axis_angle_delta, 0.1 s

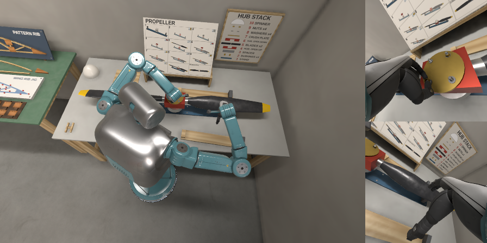R 451 -289 293, 0 0 -100, 97 26 0, 96, tips 15 -22 118, 21 115 118, 4 117 120. L 423 69 179, 0 0 -100, -50 -86 0, 3, tips 18 -34 106, 18 -58 108, 7 -45 63. Base. Camera -155 -367 1199, 42 23 -88, 55 -83 4

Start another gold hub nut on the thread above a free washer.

right position: 0.0 0.0 0.0; thumb: 0.0 0.0 0.0
left position: 0.0 0.0 -0.5; gripper: 0.0; thumb: 0.1 -0.6 -0.3; index: 0.1 0.7 -0.4; middle: 0.0 0.0 0.0
base: 0.0 0.0 0.0
